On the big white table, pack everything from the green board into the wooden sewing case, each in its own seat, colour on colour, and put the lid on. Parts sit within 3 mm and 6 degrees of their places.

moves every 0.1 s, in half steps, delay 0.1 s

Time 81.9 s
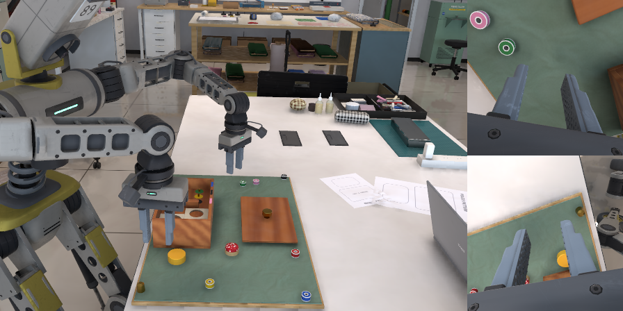C524 R469623424500600500401500512033e407558389 L507650560500600500440500420037e459579610

L530522545502518499500
L521514529502512499500
L512508517500508500500
hold
L501500502
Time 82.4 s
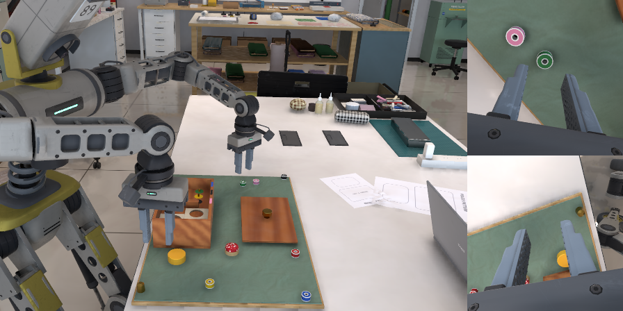C524 R469623424500600500401500512033e407558389 L514655569499600500430499429037e458580611

hold
hold
L501518498
L501538498501500498500e512500492
L501550498e514500492
L500548500e514504492
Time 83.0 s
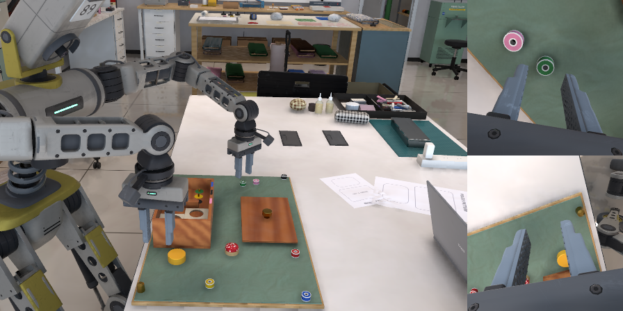C524 R470623424500600500401500512033e407558389 L514660569500600500430500428037e459580610

L500536500e510506493
L500522500e507504496
Le503500497
L500502500
hold
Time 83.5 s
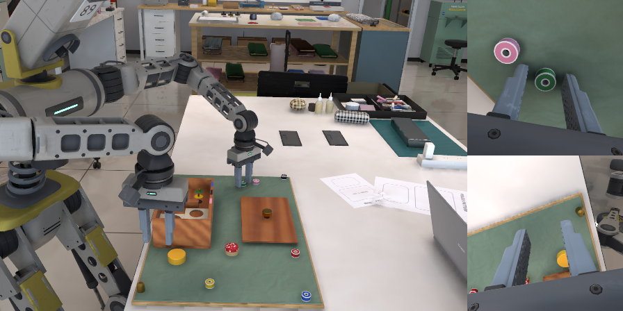C524 R469623424500600500401500512033e407558389 L514667569500600500430500428037e461581608

L500500500500500500480
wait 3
L500500500500500500494
hold
hold
L497482497
L491464492500504500500
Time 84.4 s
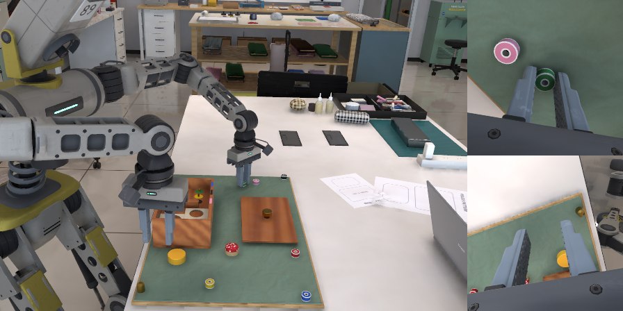C524 R469623424500600500401500512033e407558389 L514667569501600500430501428020e462581608

L481452479500514500500
L468450464500522500500
L455454449501530502500
L447458441501536502500
L445458437500538500500
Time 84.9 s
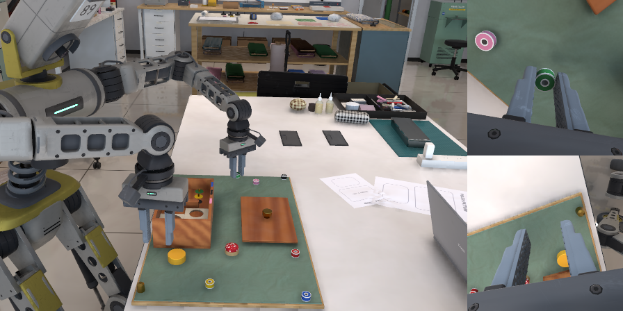C524 R469623424500600500401500512033e407558389 L507655561501600500420501440020e458580610

L445458437498538501500
L444460440499538502500
L446464439501536502500e518480484
L446476439500536500500
L449488442500534500500
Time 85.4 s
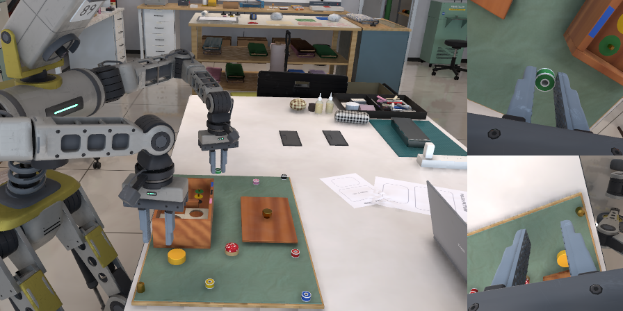C524 R469623424500600500401500512033e407558389 L492645545500600500404500471020e461577608

L456498451501530502500
L465500460499524502500
L475500472498516501500
L485500484500510500500
L493500492500506500500
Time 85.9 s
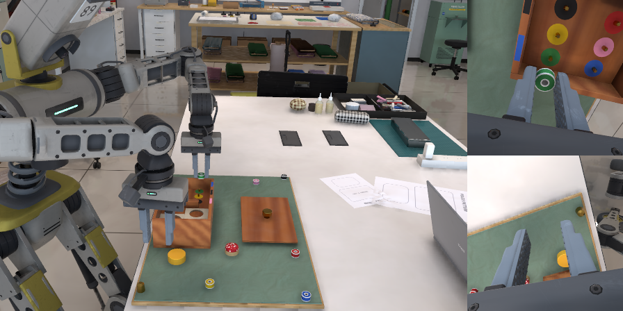C524 R469623424500600500401500512033e407558389 L482643533500600500400500496020e467574602

hold
hold
hold
L500518500
L500538500
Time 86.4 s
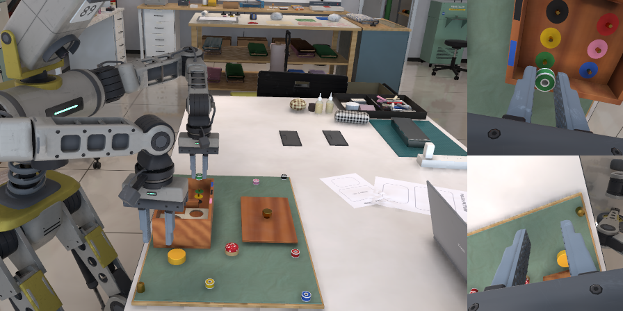C524 R469623424500600500401500512033e407558389 L481643532500600500400500499020e468574601

L500546500
L500540500
L500530500
L500518500
hold
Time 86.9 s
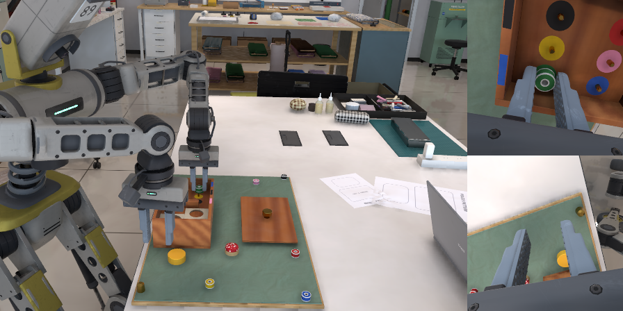C524 R469623424500600500401500512033e407558389 L481653532500600500400500499020e470577600

hold
hold
L500500500500500500510
L500500500500500500505
hold
hold
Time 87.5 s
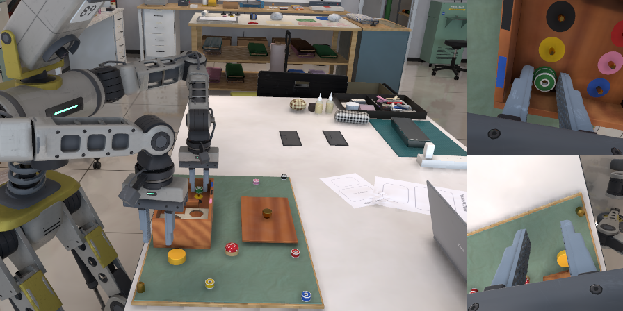C524 R469623424500600500401500512033e407558389 L481654532500600500400500499025e470577600

L500490500
L500474500
L502456501
L506440505
L521448521
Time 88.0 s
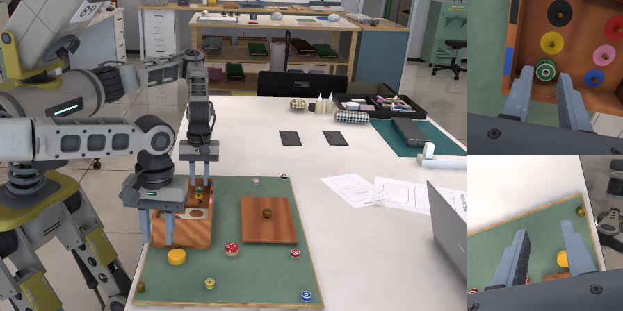C524 R469623424500600500401500512033e407558389 L481647532500600500400500499025e469576601

L546476542
L564504560e471502528
L570518564
L570522564500500500512
L568526565
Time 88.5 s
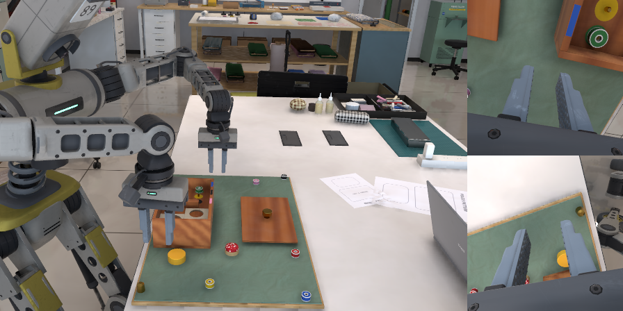C524 R469623424500600500401500512033e407558389 L495644545500600500400500499025e462576607

L570526564
L569526563
L569524563
L567524561
L559520555
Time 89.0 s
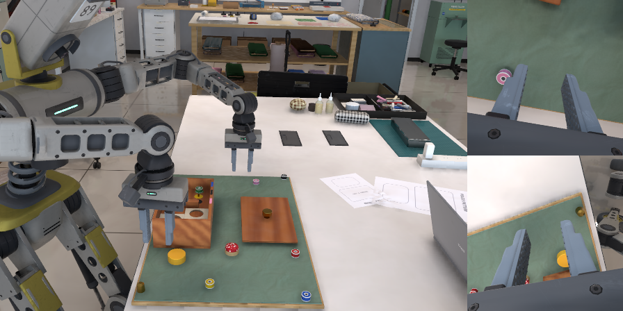C524 R469623424500600500401500512033e407558389 L514651562499600500400499498037e461578608

L549516546
L537512533
L525510522
L514506512
hold
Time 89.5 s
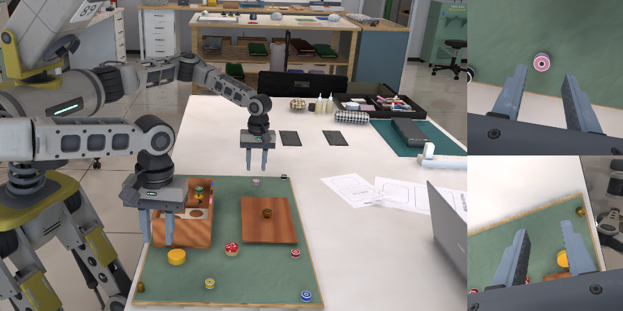C524 R469623424500600500401500512033e407558389 L524655572500600500400500499037e464579606

hold
hold
L500520500e503496495
L501538502
L501548502
L500548500
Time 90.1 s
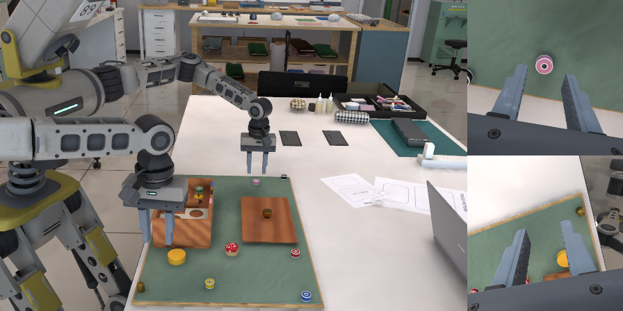C524 R469623424500600500401500512033e407558389 L525659572500600500400500499037e465579605

L500536500
L500522500
L500510500
hold
L500500500
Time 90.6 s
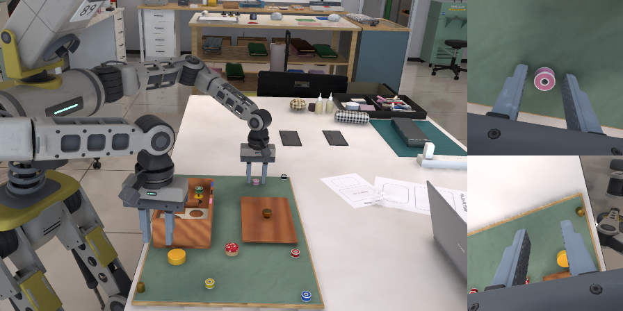C524 R469623424500600500401500512033e407558389 L525667572500600500400500499037e467581603

L500500500499500498479
hold
hold
hold
L500500500501500502495
hold
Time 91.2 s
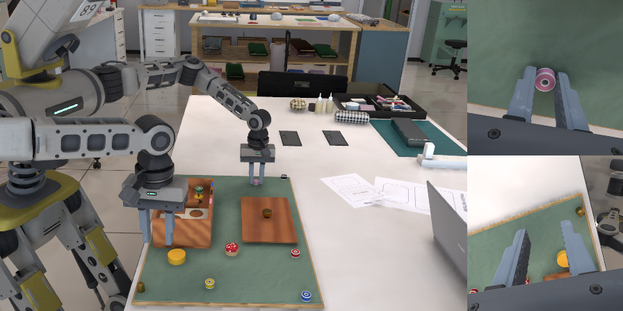C524 R469623424500600500401500512033e407558389 L525667572501600500400501499020e467581603

L500500500500500500500
hold
hold
L497482497
L491466492
